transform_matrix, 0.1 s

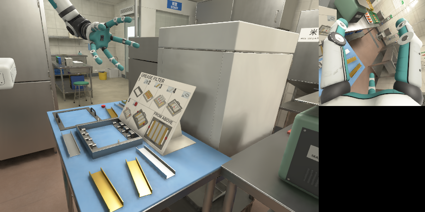R 482 -241 406, 30 -91 -27, -95 -31 -2, 158, tips 0 -90 147, 85 -28 147, 53 73 147, -53 73 147, -85 -28 147. Base. Camera 221 -859 408, 56 77 -32, 82 -58 4
matrix: 0.063 -0.951 0.304 0.482 -0.263 -0.309 -0.914 -0.241 0.963 -0.022 -0.270 0.406; gripper: 0.158; thumb: 0.000 -0.090 0.147; index: 0.085 -0.028 0.147; middle: 0.053 0.073 0.147; ring: -0.053 0.073 0.147; little: -0.085 -0.028 0.147
base: 0.000 0.000 0.000

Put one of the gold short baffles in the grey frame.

matrix: 0.063 -0.951 0.304 0.482 -0.265 -0.310 -0.913 -0.241 0.962 -0.023 -0.271 0.386
